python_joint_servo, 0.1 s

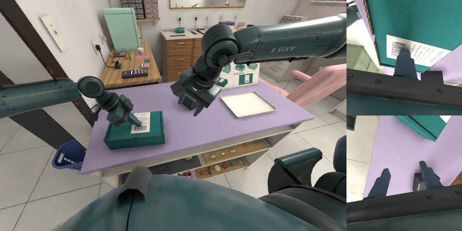R joints 121 50 -106 129 -84 75 -48, 390 -149 189, 28 10 -96, 77 57 28, 59. L joints 94 37 -101 100 111 -58 -42, 448 45 87, -7 -48 -88, 99 -14 0, 0. Torso joints 329. Base. Head -14 46. Camera 107 -20 458, 68 -17 -72, -25 -97 0
right.servo_j([2.108, 0.872, -1.845, 2.246, -1.470, 1.312, -0.843])
right.gripper.move(0.059)
left.servo_j([1.642, 0.638, -1.771, 1.743, 1.937, -1.013, -0.737])
left.gripper.move(0.000)
torso.move(0.329)
base.move(0.000, 0.000, 0.000)
head.move(-0.251, 0.798)

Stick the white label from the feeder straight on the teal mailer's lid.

right.servo_j([2.106, 0.871, -1.846, 2.243, -1.471, 1.312, -0.845])
left.servo_j([1.639, 0.636, -1.774, 1.739, 1.933, -1.011, -0.738])
